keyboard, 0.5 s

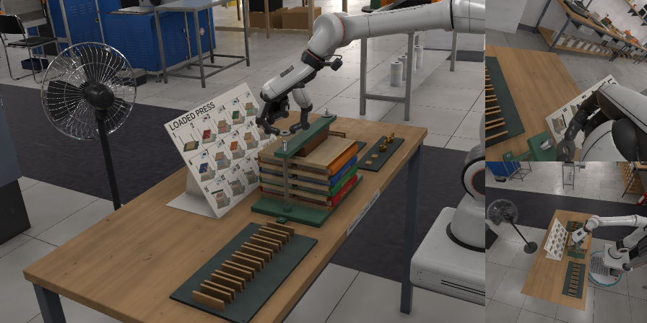R 70 528 1309, -1 100 1, -100 -1 -4, 11, tips 24 44 155, 25 88 157, 9 64 89, -14 60 80, -31 59 72. Base. Camera 762, -3 41 91, 100 8 0

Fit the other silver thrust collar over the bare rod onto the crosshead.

> a4 f6 s24 l1 x11
